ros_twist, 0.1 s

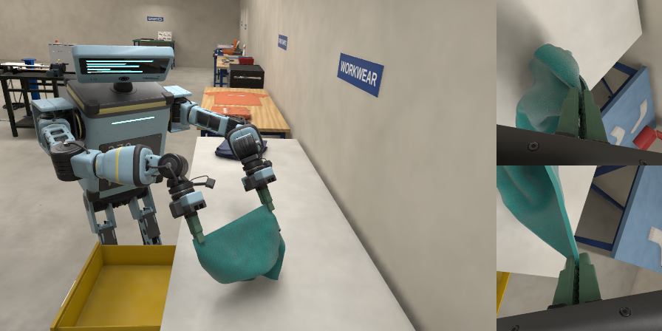R 732 -113 1063, 58 0 -81, 81 0 58, 3. L 725 163 1059, 58 2 -82, 82 1 58, 4. Base. Camera 1375 -561 1614, -67 64 -39, 67 74 5

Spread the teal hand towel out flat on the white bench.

right_twist: {linear: {x: -0.067, y: -0.004, z: -0.131}, angular: {x: -0.01, y: -0.09, z: -0.02}}
right_gripper: {position: 0.004}
left_twist: {linear: {x: -0.065, y: 0.000, z: -0.133}, angular: {x: -0.05, y: -0.08, z: -0.03}}
left_gripper: {position: 0.002}
cmd_vel: {linear: {x: 0.000, y: 0.000}, angular: {z: 0.00}}
